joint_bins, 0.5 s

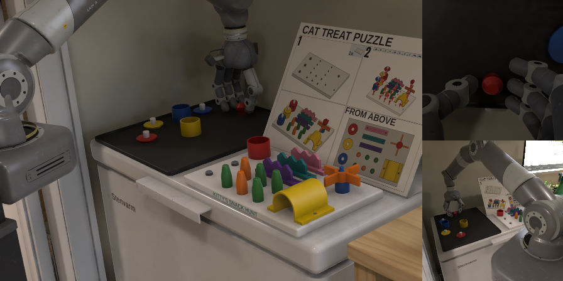R joints 12 55 8 64 -27 72 -93, 755 -99 33, 0 0 -100, 36 93 0, 40, tips 0 -33 176, 30 31 178, 0 31 178, -30 31 178. Torso joints 743. Base. Camera -756 -1031 591, 77 53 -35, 54 -84 -9

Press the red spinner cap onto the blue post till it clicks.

128 128 128 128 128 128 128 43 128 134 128 128 121 128 128 121 128 128 121 128 128 128 128 128
